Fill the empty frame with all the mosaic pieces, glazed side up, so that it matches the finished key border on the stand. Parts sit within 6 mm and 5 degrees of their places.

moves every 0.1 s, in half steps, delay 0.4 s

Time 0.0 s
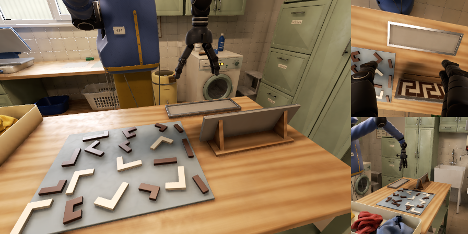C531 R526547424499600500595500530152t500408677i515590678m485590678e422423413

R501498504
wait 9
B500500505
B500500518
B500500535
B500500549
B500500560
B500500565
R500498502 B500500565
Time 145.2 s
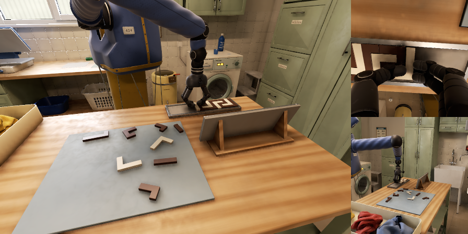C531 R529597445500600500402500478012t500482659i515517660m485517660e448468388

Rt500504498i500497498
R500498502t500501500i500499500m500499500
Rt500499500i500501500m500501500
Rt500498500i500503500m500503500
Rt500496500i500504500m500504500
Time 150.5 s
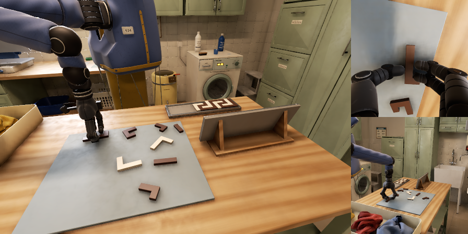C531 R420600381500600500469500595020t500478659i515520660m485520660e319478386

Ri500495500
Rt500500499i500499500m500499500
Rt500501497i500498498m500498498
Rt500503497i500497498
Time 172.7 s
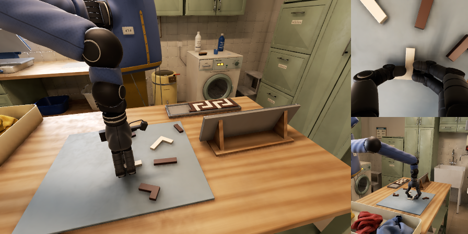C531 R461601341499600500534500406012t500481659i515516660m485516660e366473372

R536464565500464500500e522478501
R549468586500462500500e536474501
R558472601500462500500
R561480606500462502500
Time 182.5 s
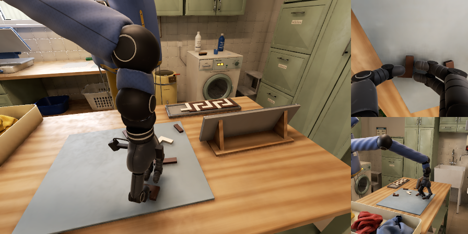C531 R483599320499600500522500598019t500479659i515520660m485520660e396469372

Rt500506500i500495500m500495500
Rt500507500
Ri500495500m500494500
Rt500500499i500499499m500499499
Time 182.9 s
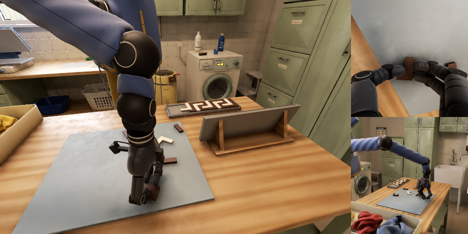C531 R483601320499600500522500598019t500479659i515520660m485520660e396470372

R501498504t500501498i500498498m500498498
Rt500502497i500498498m500498498
Rt500503498
Rt500504498i500498499
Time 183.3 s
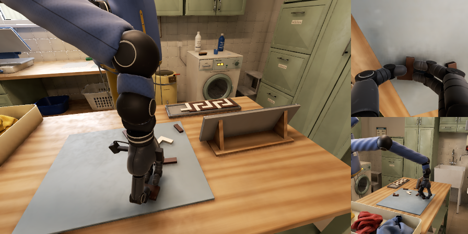C531 R483600320500600500522500598012t500482660i515517661m485517661e396470372

Ri500497499m500497499
Rt500505498
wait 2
R501492504
R501486506498496500500
R504476512498478500500
R505468521500456500500e496486503
R510464541500436500500e492488501
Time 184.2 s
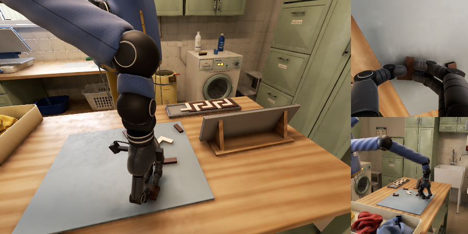C531 R483600320499600500522500598012t500482659i515517660m485517660e396470372

R515466560500422500500
R522468582500414500500
R525474597500414500500e499478504
R528478603500414500500e500490502
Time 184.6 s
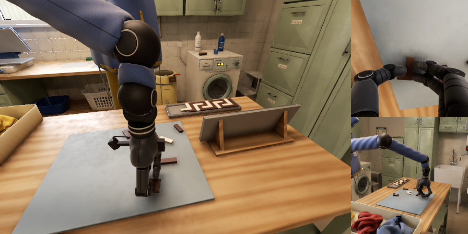C531 R484596324500600499499501600012t500482659i515517660m485517660e394466372

R528484605500414502500
R528486605500412502500
R528488605502414502500
R528492605502414502500
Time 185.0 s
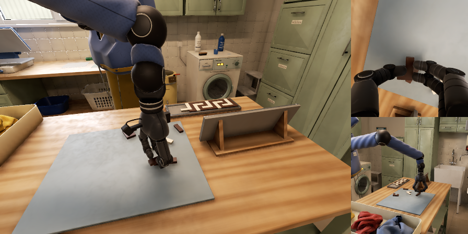C531 R488590341501600499440501580012t500482659i515517660m485517660e392460373

R528494605502414500500e534474511
R528494605502414500500e538472512
R528496605502414500500e545476514
R528496607502412500500e549478515
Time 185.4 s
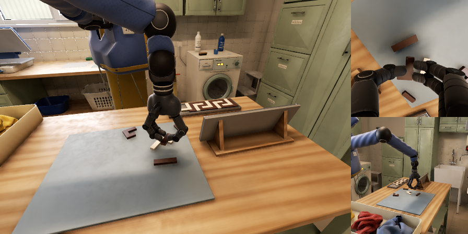C531 R494588364500600499404500527012t500482659i515517660m485517660e395454375

R528498605500414502500e553480516
R528500605500414500500e558480520
R528502605502414500500e562482521
R528504605502414502500e566484522
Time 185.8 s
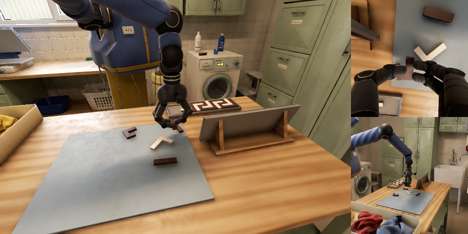C531 R500588386500600500407500463012t500482659i515517660m485517660e404448378

R528506603502414502500e568488524
R524510591502414500500e565490527
R520512576502418500500
R513514557502436500500
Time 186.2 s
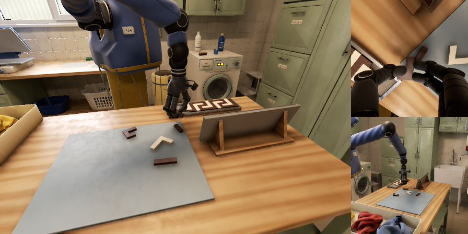C531 R506588408500600500448500414012t500482659i515517660m485517660e417442382

R510516539502456500500
R505514521500478500500
R504510512
Rt500505497i500496499m500496498
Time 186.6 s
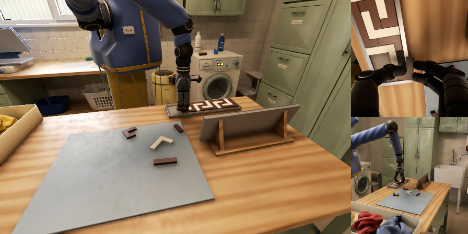C531 R510591426499600500507500400012t500482659i515517660m485517660e431438389

hold
hold
hold
hold
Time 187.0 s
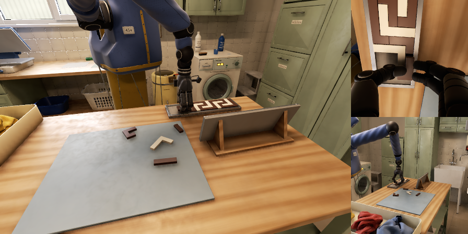C531 R511594430499600500522500402012t500482659i515517660m485517660e437439390

R498500502
hold
hold
hold
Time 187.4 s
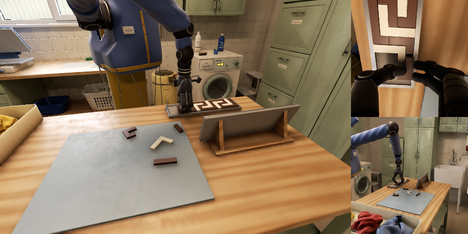C531 R511594430499600500522501402012t500482659i515517661m485517660e437440390

R501502504498500498500
R503506506494500499500
R501508504
R503506504
R503506504
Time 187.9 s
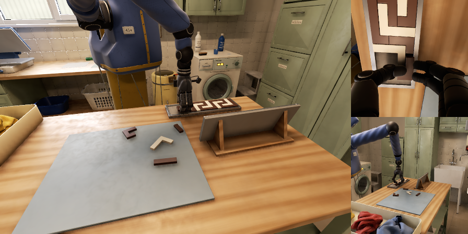C531 R511595430499600500521500402012t500482659i515517661m485517660e436440390

R503504506
R503504504
R501502504
hold
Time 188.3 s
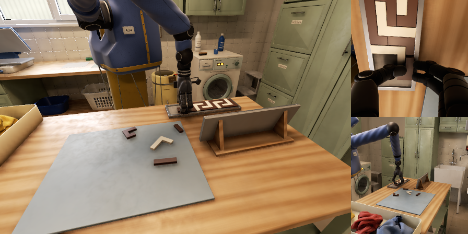C531 R512597430499600498521498402012t500482659i515517661m485517660e438441391

hold
R500498502
hold
Rt500504498m500497499
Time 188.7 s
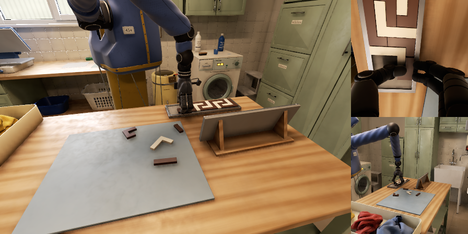C531 R512598431499600498521498402012t500482659i515517661m485517660e439442391

Rt500501499i500499499m500499499
Rt500499500i500501500m500501500
Rt500498500i500502500m500502500
Rt500496500i500504500m500504500
Rm500503500
Rt500498500
hold
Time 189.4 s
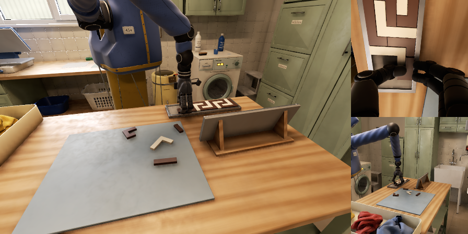C531 R512598430499600498521498402012t500482659i515517660m485517660e439442391

hold
hold
R496484499
R487470494500502500500
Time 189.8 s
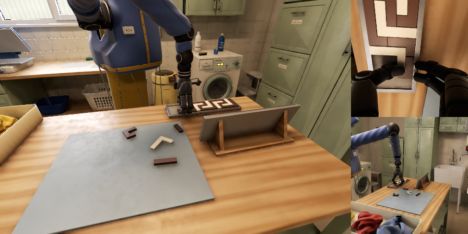C531 R512598430499600498521498402019t500478659i515520660m485520660e439442391

R466462479500512500500
R444462462500526500500e424478479
R419468447500540500500e400486471
R406476437500548500500e381494465
R401484432502552500500e374502466
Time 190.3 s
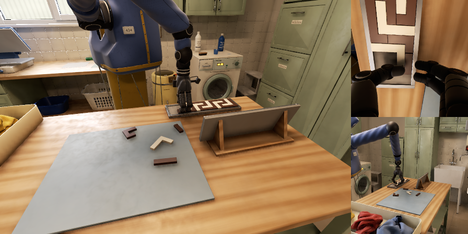C531 R510594429500600498520498402020t500478659i515521660m485520660e437440390

R398490430502554500500e371506473
R399494432500552500500e373512479
R399498432500552500500e376516484
R398500430500552502500
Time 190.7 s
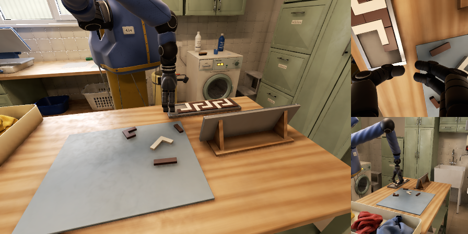C531 R492588417500600498489498401020t500478659i515521660m485520660e416436385

R403506434500552502500
R414510442500550500500e383550491
R428512452500548500500e387576489
R446516466500538502500e411582489
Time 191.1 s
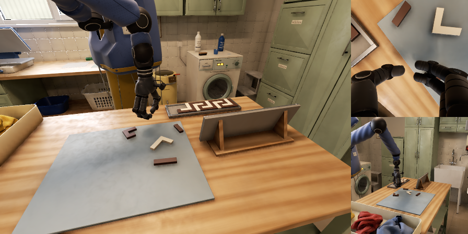C531 R470588401500600500451500413020t500478659i515521660m485520660e387437380

R462518475500526502500e440570493
R482514487498514502500e465552493
R493510495e481538495
R498506502
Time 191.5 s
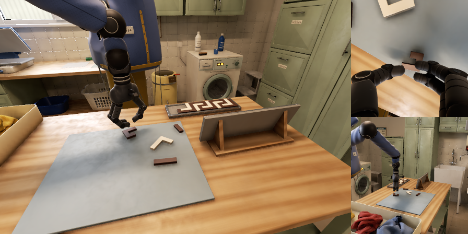C531 R452590389501600501423501436020t500478659i515521660m485520660e361448378

hold
hold
hold
R502512502
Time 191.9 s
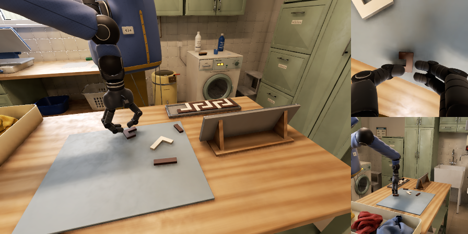C531 R448594386500600501418500443020t500478659i515521660m485520660e352459377

R502524502e495536493
R500526502e491544493
R500520502e491536495
R503512504500500498500e490524498
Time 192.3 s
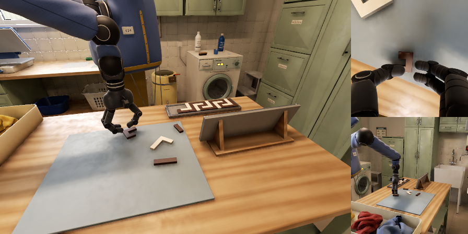C531 R448594386500600500418500443020t500478659i515521660m485520660e352460377

R501506504
hold
hold
Rt500503502i500495500m500496500
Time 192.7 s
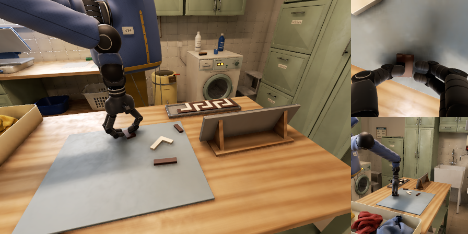C531 R449600386500600501418500443019t500479658i515521660m485520660e352466375

Rt500504502m500495500
Ri500495500m500495500
Rt500498501i500494500m500495500
Rt500499500i500498499m500499499
Rt500501499i500497498m500498498
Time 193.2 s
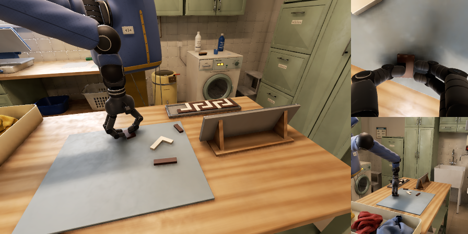C531 R449600386500600501418501443017t500480657i515520660m485520660e351468375

Rt500504498i500497497m500497497
Rt500503499m500497498
Rt500504499i500496498
hold
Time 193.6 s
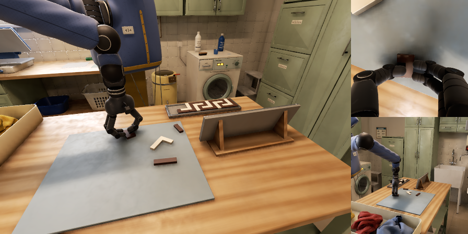C531 R449600386500600501418501443012t500481658i515516661m485516661e351468375

hold
R500496502
R501492504500504500500
R505482507500522500500
R510472511500542500500t500502500i500497499m500497499
R521466521500562500500
R531466530500576500500t500500503i500499502m500499502e526492496
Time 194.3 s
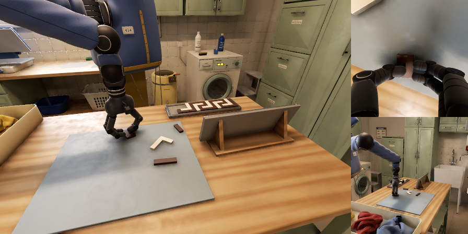C531 R449600386500600501418501443010t500483657i515515660m485515659e351468375

R542470540500580502500t500503502i500497502m500497502e545486493
R552472549500580502500
R538482537500554500500t500505500i500495500m500495500
R517492516500522500500t500504500m500496500
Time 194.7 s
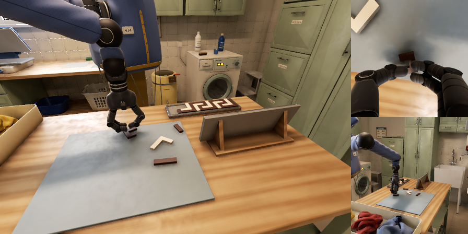C531 R452595389501600501403501476004t500485656i515512658m485512658e352467375

Rt500500499i500499499m500499499
R498498502t500502499i500498499m500498499
Rt500504498i500496498m500497498
hold
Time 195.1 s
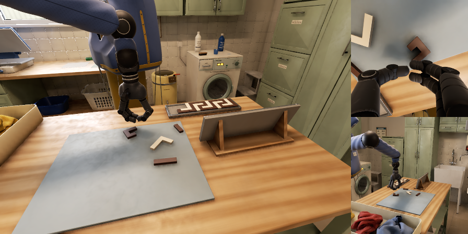C531 R460590397500600500402500522000t500489658i515508660m485509660e362464374

R500494502m500497499
R500486502t500501500i500498500m500498500
R493482497500490500500t500499500i500500501m500500501
R486482488500472500500
